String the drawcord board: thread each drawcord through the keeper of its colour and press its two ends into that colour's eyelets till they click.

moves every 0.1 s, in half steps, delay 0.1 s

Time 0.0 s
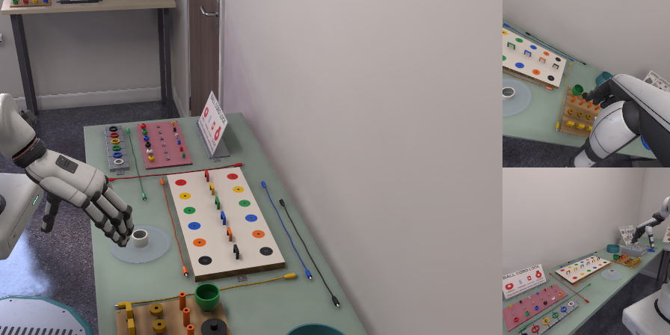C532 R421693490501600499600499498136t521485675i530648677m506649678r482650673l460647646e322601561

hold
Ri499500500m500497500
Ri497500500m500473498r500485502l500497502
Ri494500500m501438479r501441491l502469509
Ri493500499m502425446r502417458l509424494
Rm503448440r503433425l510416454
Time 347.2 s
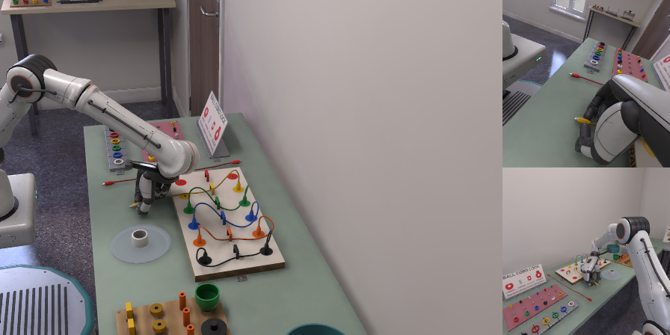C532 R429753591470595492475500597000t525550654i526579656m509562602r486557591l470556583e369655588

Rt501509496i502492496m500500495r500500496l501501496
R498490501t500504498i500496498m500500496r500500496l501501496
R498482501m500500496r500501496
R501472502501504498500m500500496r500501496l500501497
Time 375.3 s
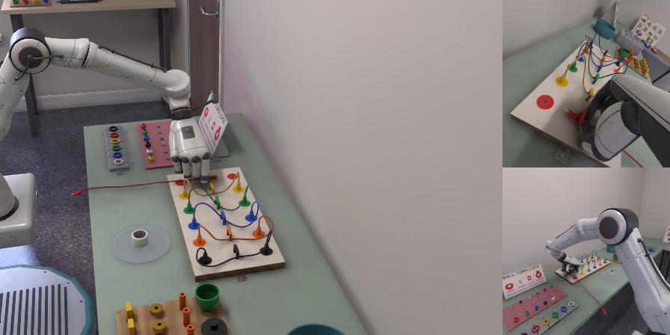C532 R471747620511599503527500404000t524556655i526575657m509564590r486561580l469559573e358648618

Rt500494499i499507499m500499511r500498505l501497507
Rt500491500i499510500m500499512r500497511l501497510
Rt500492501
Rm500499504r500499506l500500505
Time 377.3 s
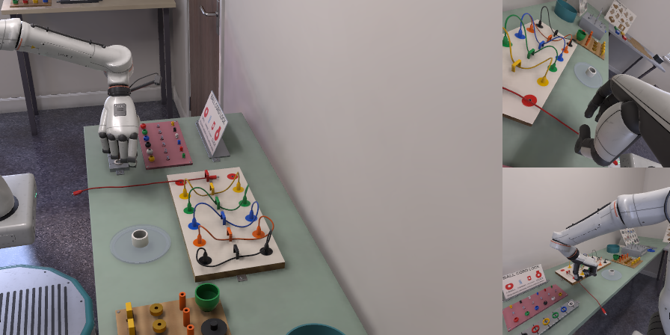C532 R416731615504600501512500401006t524547655i526586657m509562605r486557594l470556585e316634604

R425574492
R447570494500504506500
R468548496
R484522497499502504500
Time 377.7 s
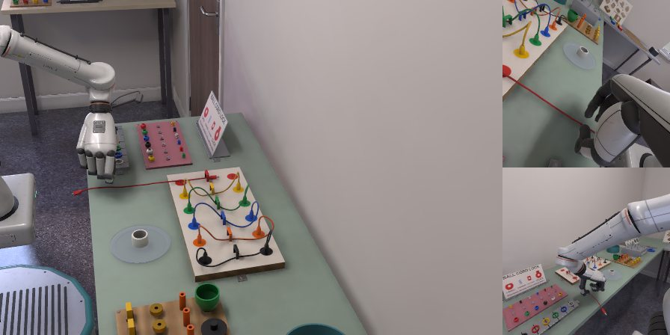C532 R403745613501600501509500400006t524547655i526586657m509562605r486557594l470556585e314634603

R494506498499502502500
hold
hold
R507506490
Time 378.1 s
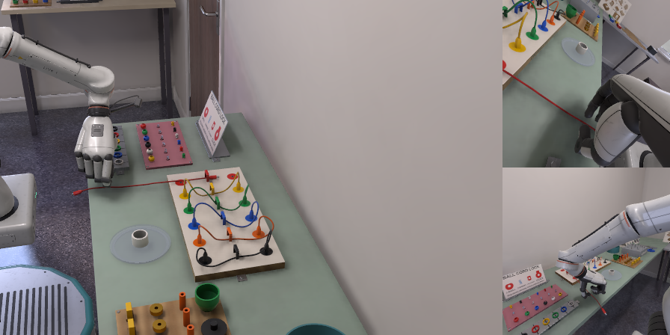C532 R403746613500600500508500400006t524547655i526586657m509562605r486557594l470556585e314634603

R512516483
R508522486
R504524493
R501522496
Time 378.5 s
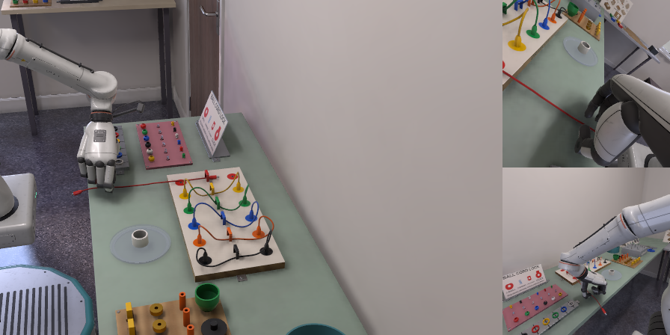C532 R405750611500600500508500400006t524547655i526586657m509562605r486557594l470556585e316634604

R499516498
R498508499
hold
Ri499500500
hold
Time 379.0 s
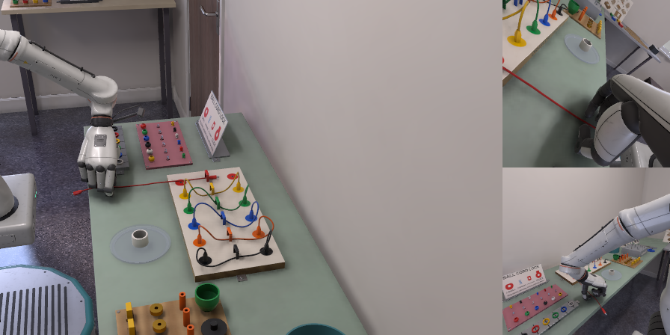C532 R405753611501600500508500400006t524547655i525586656m509562605r486557594l470556585e318634605

Rt500503500i500498501
Rt500505500i500496501
Rt500505500i500496501
Rt500504500i500495500
Rt500503500i500495500
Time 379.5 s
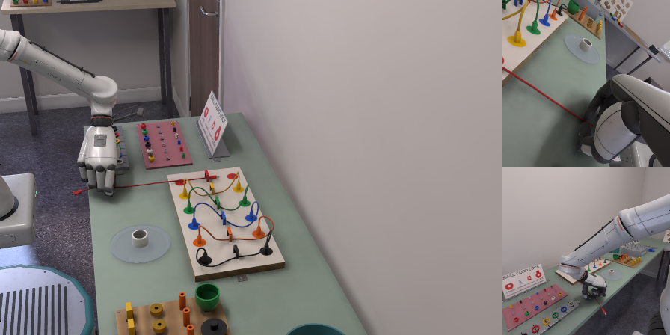C532 R405753610501600500508500400000t524552655i526582657m509562605r486557594l470556585e318634605

Rt500503500i500495500
Rt500504500i500495501
Rt500504500i500496501
Rt500505499i500495500
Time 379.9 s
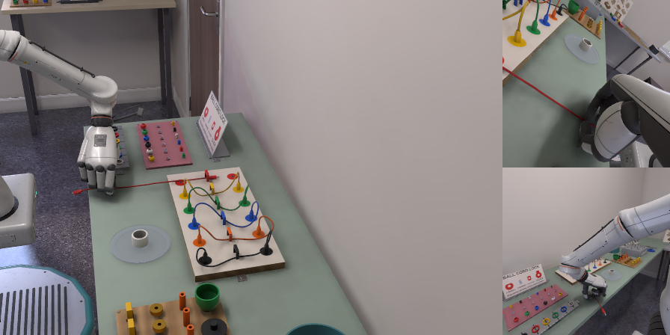C532 R405753610501600500508500400000t524555656i526577657m509562605r486557594l470556585e318634605

R500502500t500506499i501495499
Rt500502498i500498499
Rt501506496i501495497m500500498r500501498l501500498
Rt502509495i502491496m500499495r500500496l501500496
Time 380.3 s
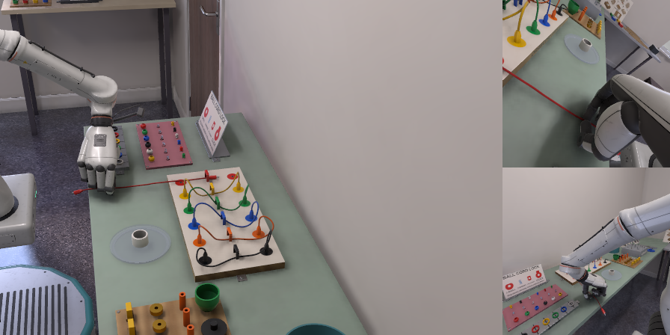C532 R405753610501600500508500400000t524557655i526576657m509562605r486557593l470556584e318634605

Rt502511495i502490496r500500496
R500498500t501510495m500500495r500500496l501501496
R500490500i501492496m500500495r500500496l501501496
R501482498m500500496r500500496
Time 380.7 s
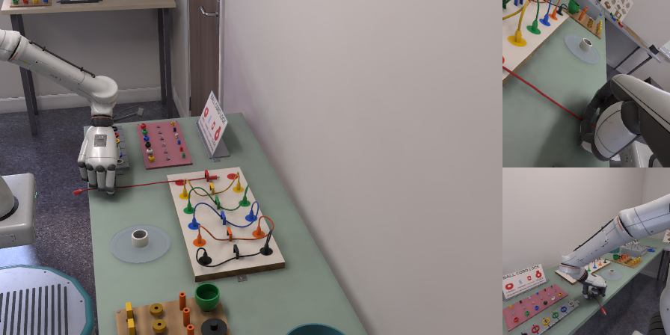C532 R405752611500600500508500400000t525557655i527574656m509562598r486557588l471557579e318634605

R501470498m500500496r499501496l500501497
R501460498m500500496r499501496l500501497
R504460501m500500496r500501496l500501497
R510464501500498500500m500501496r500501497l500501497
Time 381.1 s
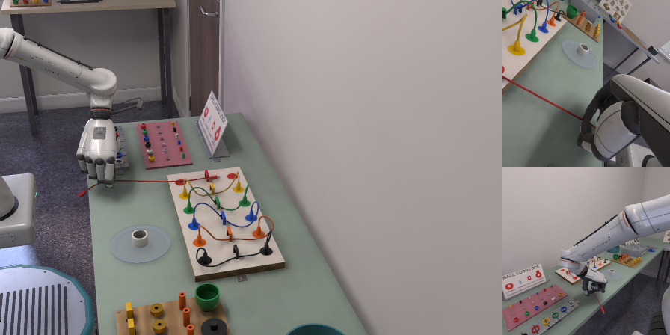C532 R405745611501600501508500400000t525557655i527574656m509561593r486558583l470558575e314634603

R520470502r500502498
R532478504500498500500m500502498r499502498l500501498
R548490506499496502500l500501499
R560496508500494500500r499502499
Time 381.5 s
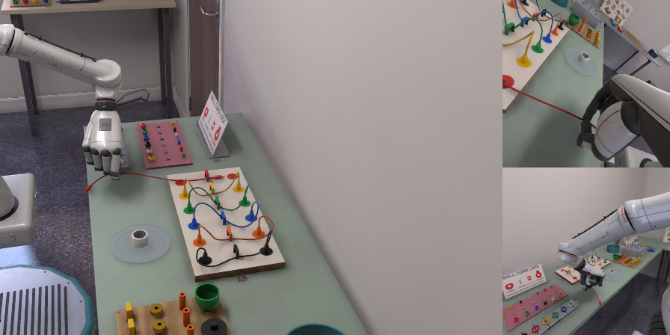C532 R412740612500600500510500401000t525557655i527574656m509564589r486560580l469559572e318634605

R567502508500494500500
R570504509501494498500
R569506508501494498500
R566506510501494498500
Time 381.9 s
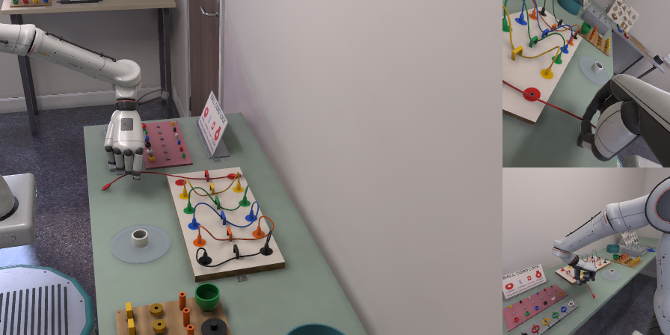C532 R428741614499600500515500401000t525557655i527574656m509564589r485561580l469560572e330636609

R560508508
R555510506501498498500
R548512506
R544514507
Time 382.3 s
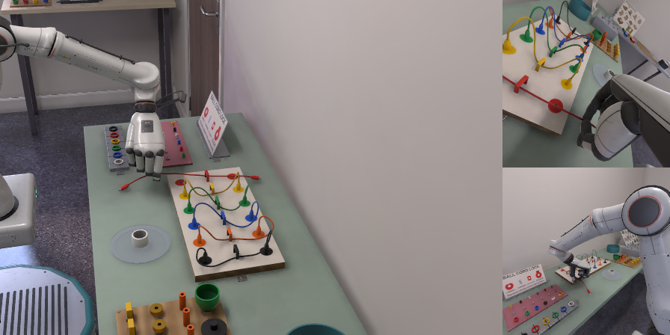C532 R439743615499600500516501401000t525557655i527574656m509564589r485561580l469560572e339638612

R542514507
R541512504
R532510504
R522508503
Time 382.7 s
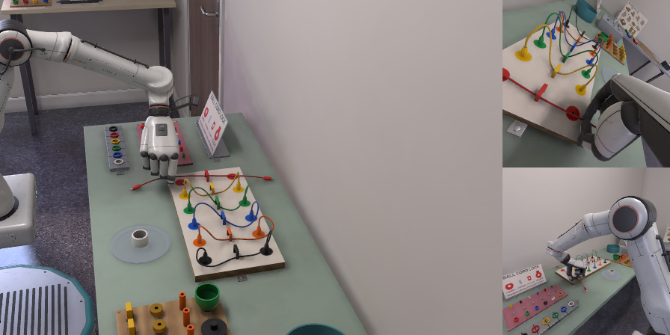C532 R449746617499600500516501401000t525557655i527574656m509564589r485561580l469560572e349643616

hold
R502498499
hold
R498498499501498498500
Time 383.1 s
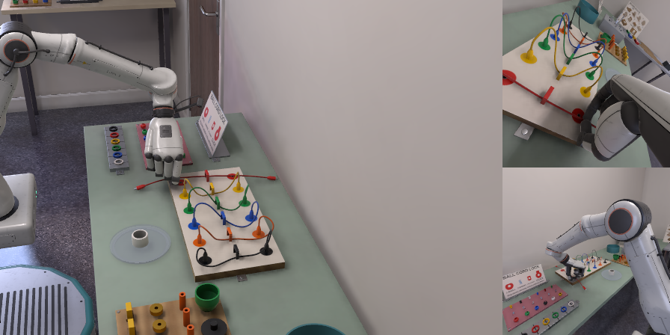C532 R451747617500600500516501401000t525557655i527574656m509564589r485561580l469560572e351643616

hold
hold
hold
hold
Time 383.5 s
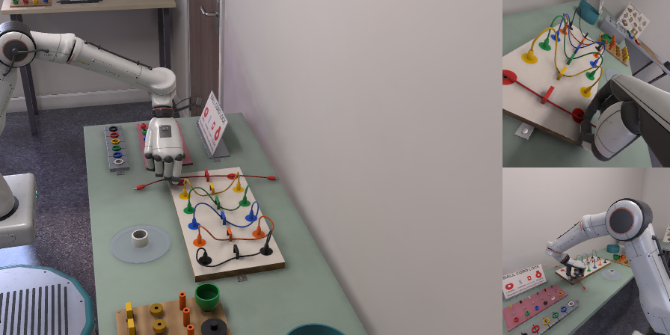C532 R451747617500600501517501402000t525557655i527574656m509564589r485561580l469560572e350643616

Rt501508496i501494497m500500501l501499501
Rt500499498i500503499m500497505r500498505l500500503
Rt500490499i499512500m500496510r500496512l502496507
Rt500486500i498514500m499499513r500498508l501498506
Rt500488501i498512501m499501510
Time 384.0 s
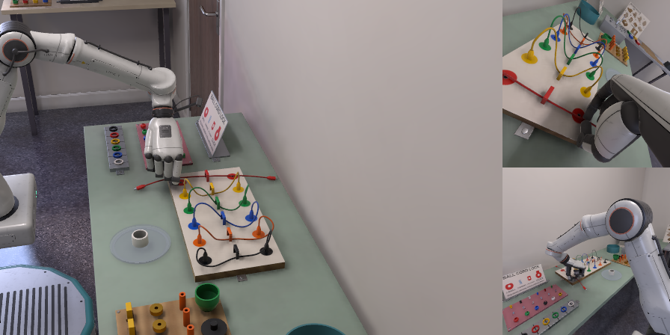C532 R451747617500600501517501402000t524551654i526582656m509560597r486557588l470557578e350643616

Rt500495500i499505500r500500503l500500502
Rt500499500i500501500m500501502r500500503l500500502
Rr500500503l500500502
R499492498r500500502l500500502
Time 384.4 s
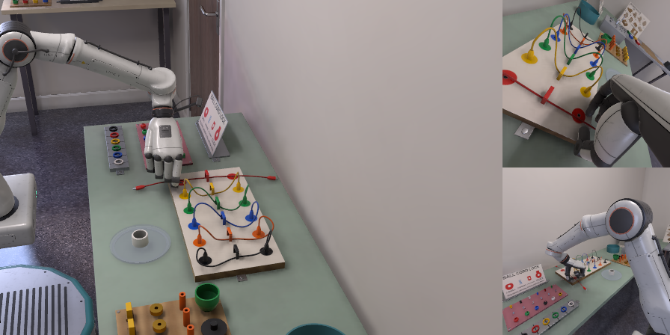C532 R451747617500600501517501402012t524543654i525590656m509562605r486558592l469556581e350643616

R499482498l501500502
R506466500
R520448504501500496500l501499501
R539438510500500494500l500499501
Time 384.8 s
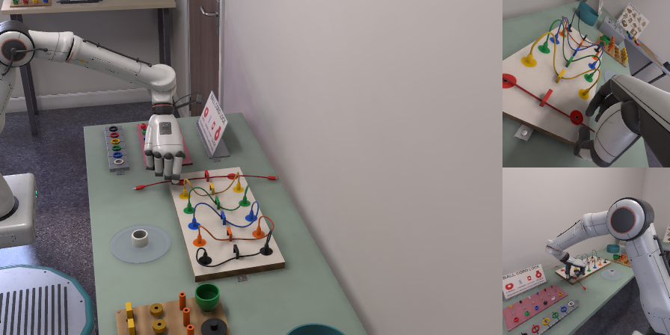C532 R452742618501600501517501402011t524543655i525590656m509562605r486558594l470556583e349643615

R562436515501500490500
R583448521502500488500
R596468521502498486500l501500501
R602488523504498487500
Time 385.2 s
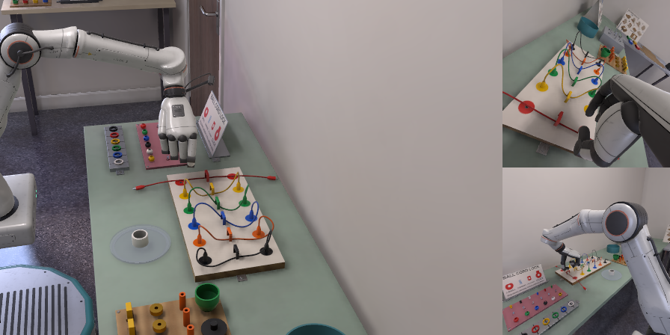C532 R468729621508600501517500402011t524543655i525590656m509562605r486557594l469556584e358648618

R608496524505498485500
R607504526503498484500
R605508526503498482500
R595526523503498484500
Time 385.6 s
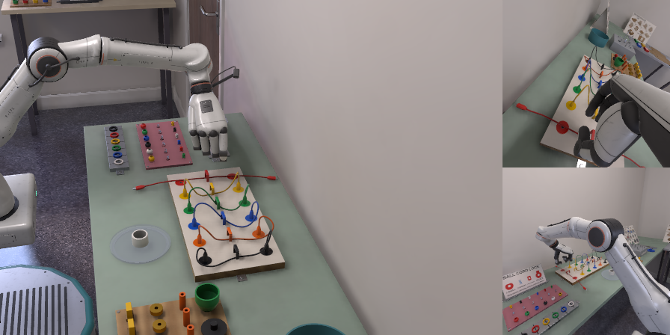C532 R492729627517598504518500402011t524543655i525590656m509562605r486558594l470556585e374661623

R584550519502498486500
R566564516502498488500
R545558512503498489500
R524536505
